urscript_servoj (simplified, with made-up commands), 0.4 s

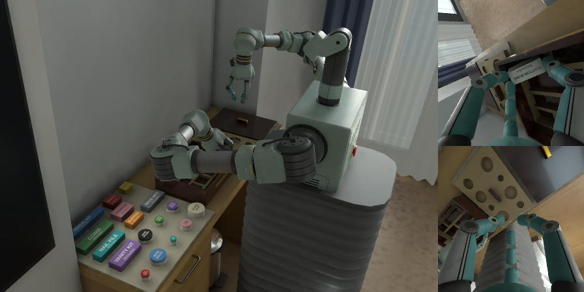R joints 108 64 -95 115 -119 119 -9, 419 -338 227, 0 0 -100, -94 -34 0, 26, tips 0 -21 147, 18 10 147, -18 10 147. L joints 75 11 -90 95 116 -64 6, 391 -153 77, -27 -58 -77, -13 81 -57, 43, tips 0 64 147, 10 -7 147, -10 -7 147. Torso joints 360. Base. Camera -150 1165 985, 34 -78 -52, -90 -42 5
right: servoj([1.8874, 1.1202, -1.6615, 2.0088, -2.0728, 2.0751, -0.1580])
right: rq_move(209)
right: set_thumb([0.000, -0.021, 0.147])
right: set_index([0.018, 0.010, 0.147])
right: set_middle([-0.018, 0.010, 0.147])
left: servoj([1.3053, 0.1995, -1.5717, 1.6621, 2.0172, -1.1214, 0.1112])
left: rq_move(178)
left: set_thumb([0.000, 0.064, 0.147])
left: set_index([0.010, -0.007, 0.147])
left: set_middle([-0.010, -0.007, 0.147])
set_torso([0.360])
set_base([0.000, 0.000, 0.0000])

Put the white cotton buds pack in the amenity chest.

right: servoj([1.8877, 1.1202, -1.6613, 2.0097, -2.0728, 2.0754, -0.1571])
right: rq_move(208)
right: set_thumb([0.000, -0.022, 0.147])
left: servoj([1.3229, 0.2247, -1.6227, 1.8271, 1.7099, -1.0487, 0.2831])
left: rq_move(205)
left: set_thumb([0.000, 0.060, 0.147])
left: set_index([0.009, -0.005, 0.146])
left: set_middle([-0.010, -0.005, 0.147])
set_base([0.000, 0.000, 0.0001])
